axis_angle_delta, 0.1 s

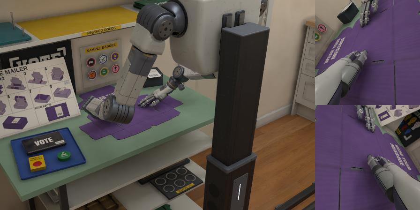R 513 -129 800, 3 4 -100, 47 88 5, 33, tips 55 104 74, 27 145 95, 4 158 96, -18 147 95, -39 121 88. L 490 201 800, 3 -3 -100, -59 80 -4, 33, tips 55 -104 74, 26 -146 94, 4 -159 95, -18 -147 95, -40 -121 88. Base. Camera -900 934 1766, 71 -53 -47, -59 -80 0

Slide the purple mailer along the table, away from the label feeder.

right position: -1.5 -0.3 -0.7; rotation: -0.75 0.66 0.04 2.6; gripper: 1.8; thumb: 0.1 0.0 0.0; index: 0.0 -0.3 0.3; middle: 0.1 -0.8 0.9; ring: 0.0 -0.3 0.3; little: -0.1 0.2 -0.3
left position: -1.4 0.0 -0.7; rotation: 0.57 0.78 -0.25 2.6; gripper: 1.8; index: 0.0 0.3 0.4; middle: 0.1 0.7 0.9; ring: 0.1 0.4 0.5; little: 0.0 0.1 0.0
base: 0.0 0.0 0.0
